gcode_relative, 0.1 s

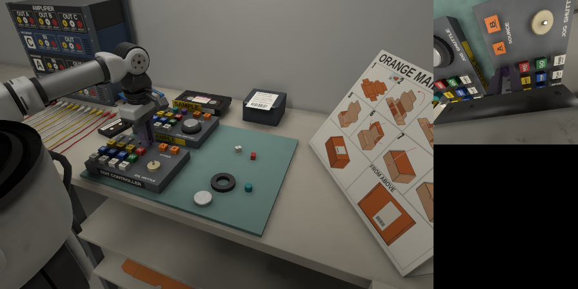R 672 295 44, 0 0 -100, -99 -11 0, 16. Base. Camera 227 -218 470, 69 45 -57, 52 -85 -4

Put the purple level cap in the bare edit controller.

G91 G1 X-0.1 Y0.0 Z-5.3 A0.0 B0.0 C0.0 S0.0
